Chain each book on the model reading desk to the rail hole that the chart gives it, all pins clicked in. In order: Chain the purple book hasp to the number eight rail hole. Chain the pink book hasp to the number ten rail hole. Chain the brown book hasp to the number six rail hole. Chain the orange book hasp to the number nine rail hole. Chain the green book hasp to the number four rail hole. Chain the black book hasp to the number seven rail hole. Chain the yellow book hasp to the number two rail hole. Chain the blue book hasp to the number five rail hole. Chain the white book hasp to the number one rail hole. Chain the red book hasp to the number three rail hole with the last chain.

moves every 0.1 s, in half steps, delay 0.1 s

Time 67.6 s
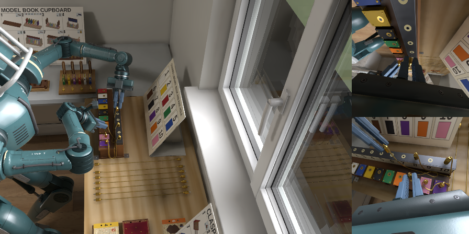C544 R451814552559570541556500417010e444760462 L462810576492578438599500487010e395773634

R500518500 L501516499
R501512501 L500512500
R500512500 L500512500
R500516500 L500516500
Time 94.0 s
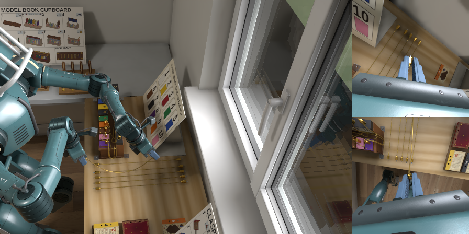C544 R441791484524596515551500414010e426735402 L506803508550586509549480415010e445770567

R517456528503498492500 L443422578468464534500e494472568
R525474540503498492500 L433448593470466532500e482468600
R530486548506496492500 L425470605471466531500e466462624
R534492553506496492500 L419480610471468531500e451476630
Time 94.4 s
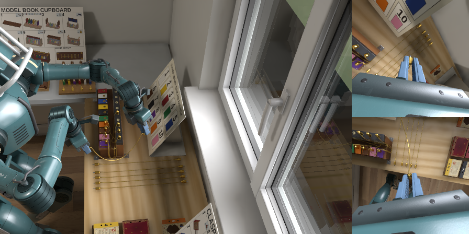C544 R445783491529594518553500415010e426730405 L494789525528596498573477436010e444764583

R534496556506498492500 L418484612470468532500e437488627
R534498556505498493500 L419486613470468532500e424498619
R534496556505498493500 L419484613471468531500e413506610
R534496556505498490500 L418484612471468531500e404508602
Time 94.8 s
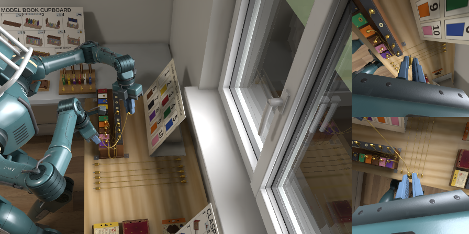C544 R453782502533592522555500416010e432730414 L476785548510598482590483460010e431761609

R533496551505498490500e516500542 L422484608471470531500e399504591
R529496547505498493500e514498536 L428484600473472527500
R522494537505498493500 L445486574481478520500
R514500525 L463494549486486515500
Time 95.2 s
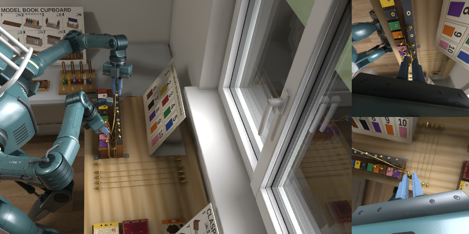C544 R459781513538589525556500417010e436729423 L461782570498593464598495482010e410761628

R509498510 L483496523494492508500
hold
hold
hold
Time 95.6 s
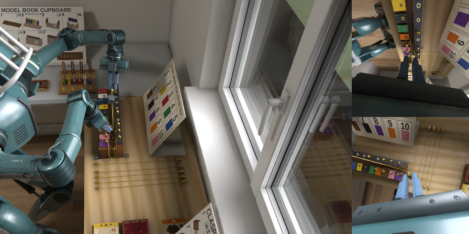C544 R460781515539588526556499417010e437729426 L457781574495591460599500487010e403761632

hold
hold
hold
hold
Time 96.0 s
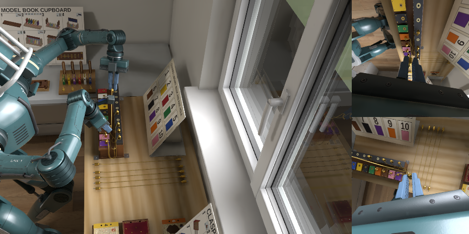C544 R460781515539588526556499417010e437729426 L457781574495591460599500487010e403761632

hold
hold
hold
hold
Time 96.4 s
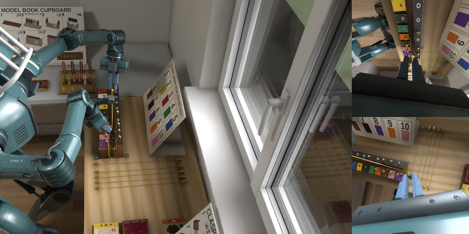C544 R460781515539588526556499417010e436729426 L457781574495591460599500487010e403761632

hold
hold
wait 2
B499503500
B498510500
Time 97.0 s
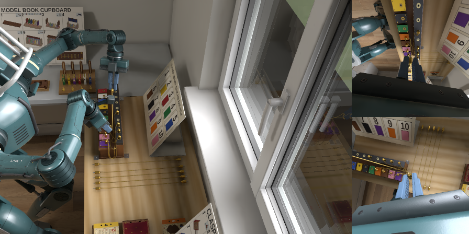C544 R460781515539588526556499417010e436729426 L457781574495591460599500487010e403761632

B497519500
B496525499
L500500503 B496525499
B496519500
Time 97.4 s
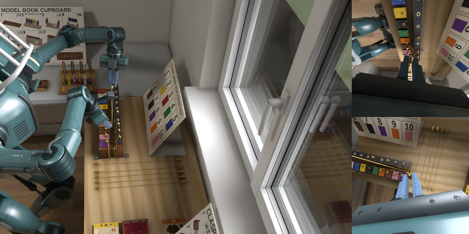C544 R459781521539588526556499417010e435729433 L456781581495591460599500487010e402761639

B498510500
hold
hold
hold
